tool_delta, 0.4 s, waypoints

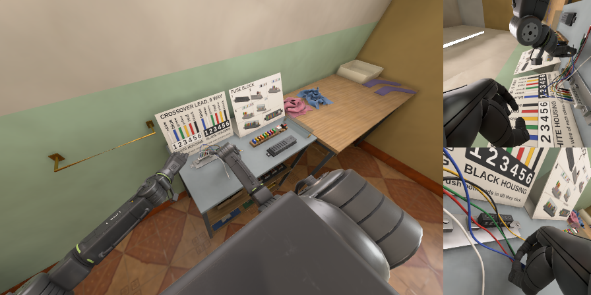R 47 673 485, 0 100 0, 35 0 94, 0, tips 14 34 90, 16 46 92, 6 38 53, -8 36 47, -18 35 43. L -177 527 373, -17 63 76, -66 50 -56, 6, tips 15 -26 90, 15 -53 92, 5 -37 62, -8 -34 56, -18 -33 49. Base. Head -34 50. Camera 699, 0 77 64, 100 0 0

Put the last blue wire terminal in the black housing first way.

R505510450494536509500t505520485i505480484m500500501r500500500l500500501 L500500500500500500501t500500500i500500500m500500500r500500500l501500499 B500500500 E501500
